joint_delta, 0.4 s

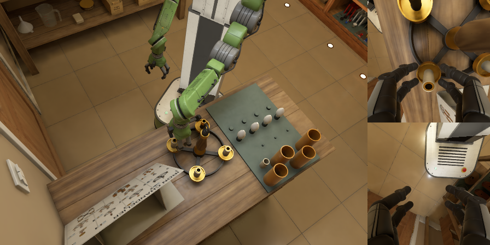R joints -9 -31 -9 104 159 75 73, 172 -185 702, 0 0 -100, -8 100 0, 70, tips 18 -43 147, 18 43 147, -18 43 147, -18 -43 147. L joints -5 19 29 53 136 124 16, 589 156 934, 0 1 -100, 58 82 1, 43, tips 18 30 147, 18 -30 147, -18 -29 147, -18 29 147. Torso joints 828. Base. Camera 1074 333 2029, -46 -16 -88, -46 88 8

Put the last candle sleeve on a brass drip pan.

R500500500500500500500501t500500500i500500500m500500500r500500500 L508510583480420621407496t500497500i500503500m500503500r500497500 B500500500
